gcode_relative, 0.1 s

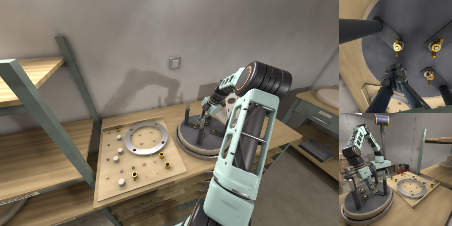R 558 -286 105, 22 22 -95, -95 -19 -26, 0. Base. Camera 2 108 679, 75 -25 -61, -31 -95 0

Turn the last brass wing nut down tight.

G91 G1 X-9.6 Y6.2 Z-0.3
